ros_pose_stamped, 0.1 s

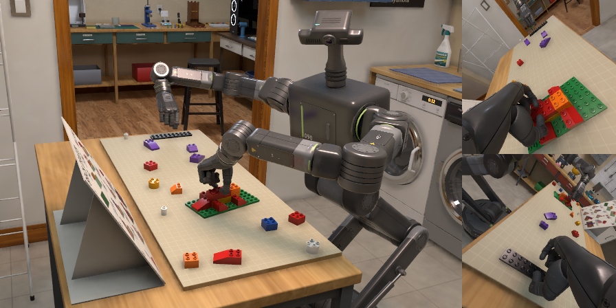R 305 -576 45, 0 0 -100, 17 98 0, 14, tips 18 26 106, 17 67 107, 6 43 74, -10 40 66, -21 39 60. L 475 1 51, 0 -1 -100, -1 100 -1, 8, tips 18 -31 106, 18 -63 107, 7 -45 63, -10 -43 56, -22 -41 51. Base. Camera 1184 1042 642, -55 -76 -35, -82 57 4
right_pose: {position: {x: 0.3055, y: -0.5758, z: 0.0448}, orientation: {x: 0.088, y: 0.996, z: -0.002, w: 0.001}}
right_gripper: {position: 0.0141}
right_thumb: {thumb_x: 0.0175, thumb_y: 0.0262, thumb_z: 0.1062}
right_index: {index_x: 0.0174, index_y: 0.0670, index_z: 0.1071}
right_middle: {middle_x: 0.0062, middle_y: 0.0435, middle_z: 0.0738}
right_ring: {ring_x: -0.0097, ring_y: 0.0405, ring_z: 0.0658}
right_little: {little_x: -0.0215, little_y: 0.0393, little_z: 0.0597}
left_pose: {position: {x: 0.4749, y: 0.0013, z: 0.0514}, orientation: {x: 0.007, y: -1.000, z: 0.006, w: 0.000}}
left_gripper: {position: 0.0081}
left_thumb: {thumb_x: 0.0178, thumb_y: -0.0307, thumb_z: 0.1056}
left_index: {index_x: 0.0181, index_y: -0.0626, index_z: 0.1068}
left_middle: {middle_x: 0.0065, middle_y: -0.0449, middle_z: 0.0626}
left_ring: {ring_x: -0.0098, ring_y: -0.0426, ring_z: 0.0563}
left_little: {little_x: -0.0217, little_y: -0.0414, little_z: 0.0513}
base: {forward: 0.0000, left: 0.0000, turn_left: 0.000}

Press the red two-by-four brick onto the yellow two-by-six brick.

right_pose: {position: {x: 0.3057, y: -0.5759, z: 0.0450}, orientation: {x: 0.088, y: 0.996, z: -0.002, w: 0.000}}
right_gripper: {position: 0.0142}
right_thumb: {thumb_x: 0.0175, thumb_y: 0.0261, thumb_z: 0.1062}
right_index: {index_x: 0.0174, index_y: 0.0669, index_z: 0.1070}
right_middle: {middle_x: 0.0062, middle_y: 0.0439, middle_z: 0.0736}
right_ring: {ring_x: -0.0097, ring_y: 0.0405, ring_z: 0.0654}
right_little: {little_x: -0.0211, little_y: 0.0393, little_z: 0.0594}
left_pose: {position: {x: 0.4727, y: 0.0022, z: 0.0350}, orientation: {x: 0.005, y: -1.000, z: 0.000, w: 0.004}}
left_gripper: {position: 0.0000}
left_thumb: {thumb_x: 0.0178, thumb_y: -0.0397, thumb_z: 0.1031}
left_index: {index_x: 0.0198, index_y: -0.0532, index_z: 0.1039}
left_ring: {ring_x: -0.0102, ring_y: -0.0423, ring_z: 0.0562}
left_little: {little_x: -0.0214, little_y: -0.0414, little_z: 0.0512}
base: {forward: 0.0000, left: -0.0001, turn_left: 0.000}
